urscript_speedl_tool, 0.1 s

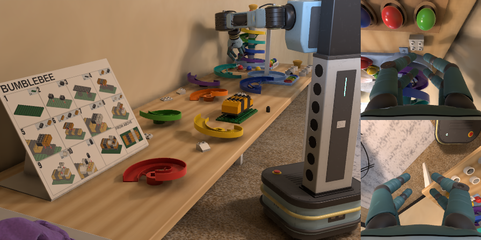R 931 301 2491, -1 100 2, -94 -1 -35, 40, tips 18 -28 131, 19 28 131, -19 27 131, -19 -27 131. L 331 426 2601, 17 90 39, -91 0 41, 12, tips 18 12 131, 19 -16 132, -19 -13 131, -19 13 131. Base. Camera 492, 0 30 95, 100 0 0

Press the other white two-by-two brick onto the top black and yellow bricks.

speedl(in_tool([0.000, 0.000, 0.000, 0.00, 0.00, 0.00]), a=5) # right
rq_move(165) # right
set_thumb([0.000, 0.000, 0.000]) # right
set_index([0.000, 0.000, 0.000]) # right
set_middle([0.000, 0.000, 0.000]) # right
set_ring([0.000, 0.000, 0.000]) # right
speedl(in_tool([-0.015, -0.003, -0.026, 0.01, 0.58, 0.00]), a=5) # left
rq_move(235) # left
set_thumb([0.000, 0.000, 0.000]) # left
set_index([0.000, 0.000, 0.000]) # left
set_middle([0.000, 0.000, 0.000]) # left
set_ring([0.000, 0.000, 0.000]) # left
set_base([0.000, 0.000, 0.00])
